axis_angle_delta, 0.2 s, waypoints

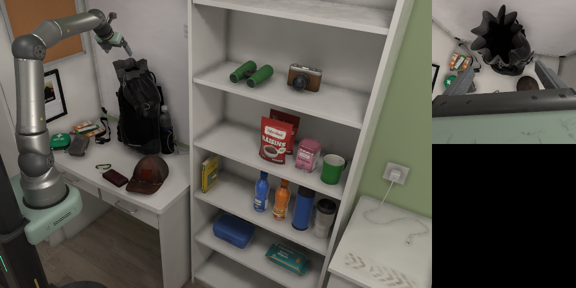R 623 147 614, 59 16 -79, 26 -96 0, 107. Base. Camera -525 -1093 1162, 72 44 -54, 53 -84 3

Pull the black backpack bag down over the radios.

position: -2.6 -0.7 0.6; rotation: 0.68 -0.72 0.09 0.2; gripper: 11.0
